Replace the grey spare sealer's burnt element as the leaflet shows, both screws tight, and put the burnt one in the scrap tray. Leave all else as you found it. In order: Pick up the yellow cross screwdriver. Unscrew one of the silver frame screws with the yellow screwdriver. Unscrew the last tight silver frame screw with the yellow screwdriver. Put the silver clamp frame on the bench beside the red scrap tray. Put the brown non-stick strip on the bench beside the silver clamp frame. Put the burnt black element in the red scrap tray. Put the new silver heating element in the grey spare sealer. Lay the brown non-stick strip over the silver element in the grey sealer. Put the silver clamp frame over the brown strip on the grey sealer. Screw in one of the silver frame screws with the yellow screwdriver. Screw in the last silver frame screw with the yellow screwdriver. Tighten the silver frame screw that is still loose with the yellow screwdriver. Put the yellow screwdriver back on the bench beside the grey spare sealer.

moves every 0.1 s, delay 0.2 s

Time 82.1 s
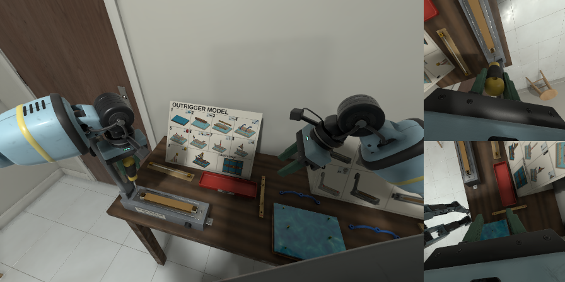C541 R553594331456588515532500595051e629580276 L439605338484599504413488452033e391548282 E490541

L501502499492550502500
L500503500496531502500
L500505501499507501500
L499504500503479499500
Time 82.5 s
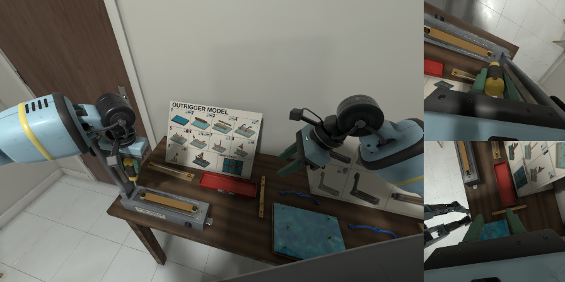C541 R553594331456588515532500595051e629580277 L439605338484599505403483518033e391547283 E490541

L498503500507457498500
L498503500508447498500
L498502500509444498500
L498502500509445498500
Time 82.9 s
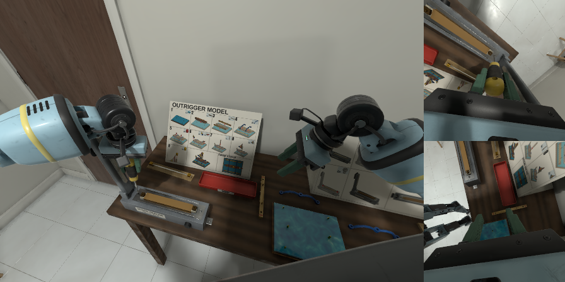C541 R553594331456588515532500595051e629580277 L439606338484599505407486466033e391548283 E490541

L497502499509445498500
L497502499509445498500
L498502499509444498500
L498502499508445498500e499502499
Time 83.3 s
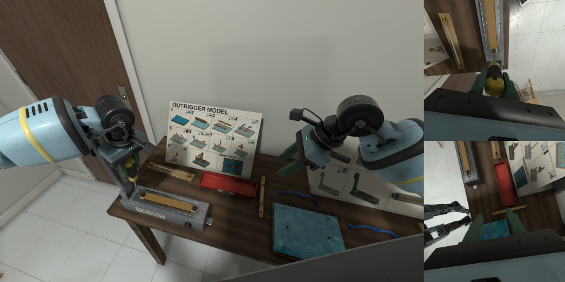C541 R553594331456588515532500595051e629580277 L439606338484599505462498408033e390550282 E490541

L498502499508445498500
L499502498508445498500
L499502498508444499500
L499502498508445498500
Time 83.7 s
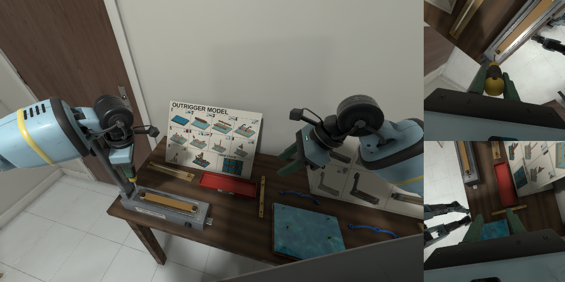C541 R553594331456588515532500595051e629580277 L438606338484599505541511410033e390552282 E490541

L500502498508445498500
L500502499508444498500
L500502499508444498500
L500502499508444498500
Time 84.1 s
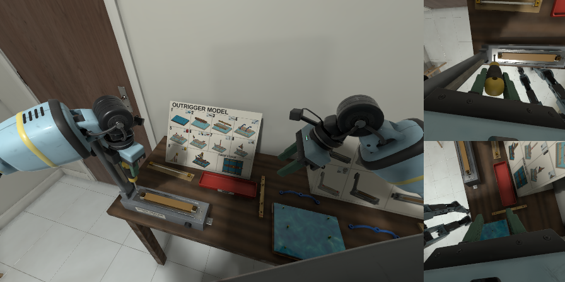C541 R553594331456588515532500595051e629580277 L439606337485599505594516471033e390554282 E490541

L501503500507445498500
L501503500507444498500
L500503500508444498500
L500503500508445498500
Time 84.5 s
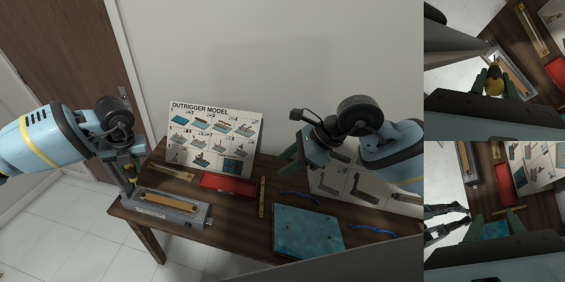C541 R553594331456588515532500595051e629580277 L439606337484599505585511552033e391557282 E490541

L500502501508444498500
L500502501508445498500e502505501
L499502501508448498500
L499502500505467499500
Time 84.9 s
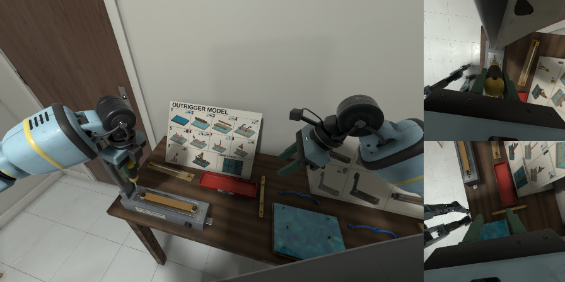C541 R553594331456588515532500595051e629580277 L440606337484599505520498598033e392560282 E490541

hold
L499502500500498500500
hold
hold
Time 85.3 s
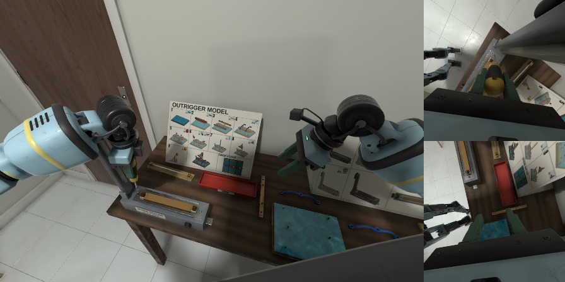C541 R553594331456588515532500595051e629580277 L440606337484599505492494599033e392561282 E490541

L500498500499502500500
L501495499498508501500
L501496499496526502500
L500499499493544502500
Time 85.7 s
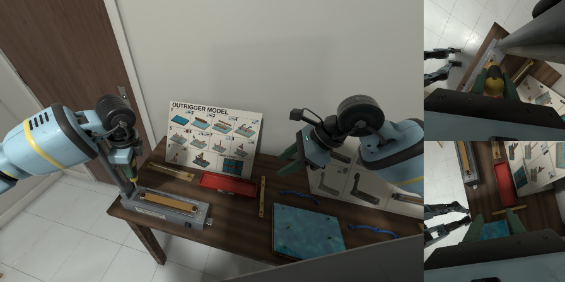C541 R553594331456588515532500595051e629580276 L440605337484599504497495600033e392560282 E490541

L499501499492552502500
L499500499492554502500
L499499499492554502500
L499500499492553502500
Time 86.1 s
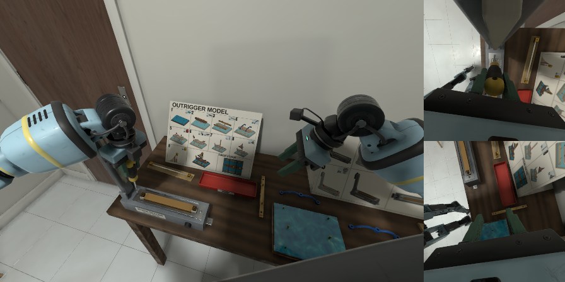C541 R553594331456588515532500595051e629580276 L440605337484599505565507576033e391558282 E490541

L499500499491553502500
L499500500491554502500
L499500500492555502500
L498500500492554502500
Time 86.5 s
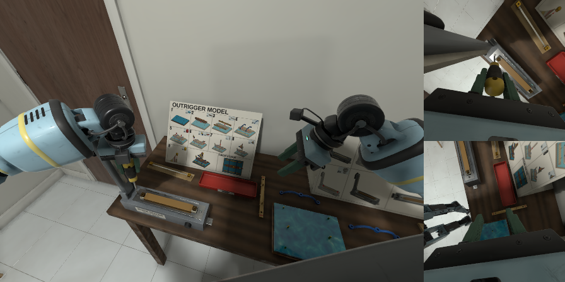C541 R553594331456588515532500595051e629580277 L439605337484599504599516504033e391555282 E490541

L498499501492553502500
L499499501492554502500e500491501
L500500501492554502500
L500500501492554503500
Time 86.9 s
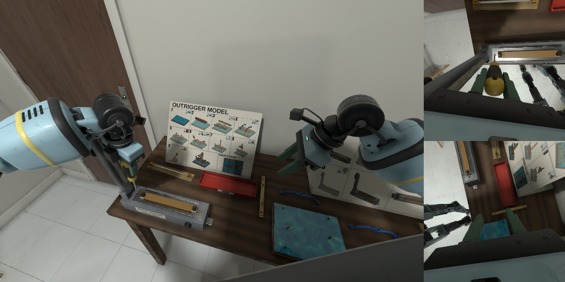C541 R553594331456588515532500595051e629580277 L439605337484599505570515430033e390552282 E490541

L500500501491554503500
L500499501491554502500
L500499502492554502500
L500500502492554502500
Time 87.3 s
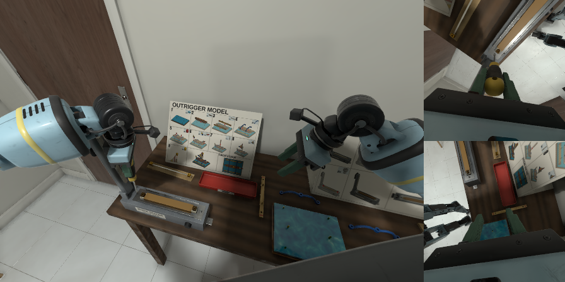C541 R553594331456588515532500595051e629580276 L439605337484599504496504400033e390550282 E490541

L501500501491554502500
L501500501492554502500
L501500501492553502500
L501500500492554503500
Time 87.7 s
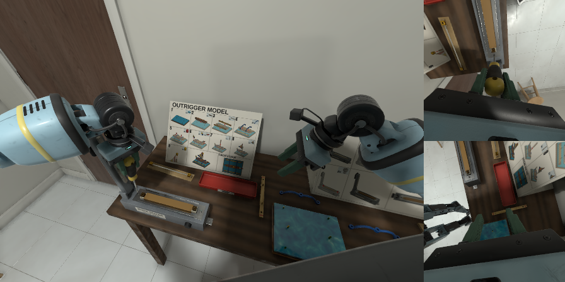C541 R553594331456588515532500595051e629580277 L439605338484599505424491435033e391549282 E490541

L502500500492554503500
L502500500492550502500e501494501
L500503500495531501500
L499506500499507500500
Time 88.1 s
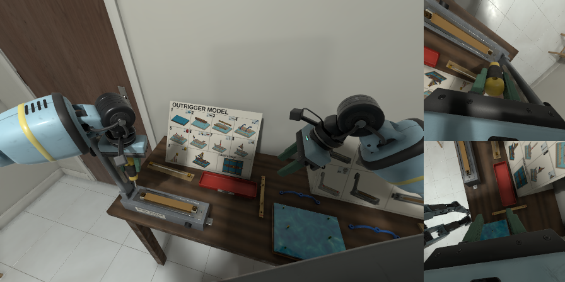C541 R553594331456588515532500595051e629580277 L439605338484599505402483510033e391547283 E490541

L499504500503479499500
L498503500507457498500
L498503500508447498500
L498502500508444498500
